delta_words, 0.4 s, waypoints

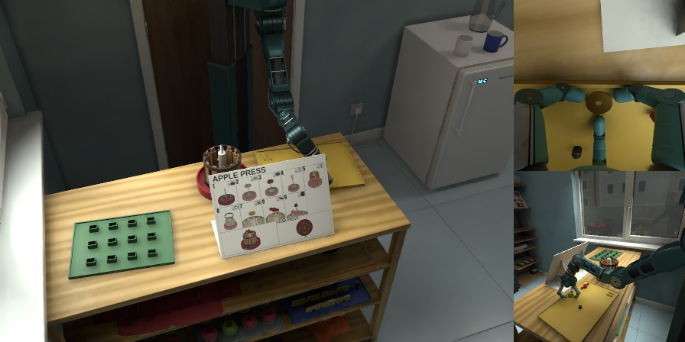R 207 1337 1451, 0 100 0, -94 0 33, 46, tips 0 -31 136, 27 15 136, -27 16 136. Base. Camera 1344, 0 65 76, 100 1 0

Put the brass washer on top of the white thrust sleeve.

R down 2 tipaway 0 close 14t500507500i493496500m507496500
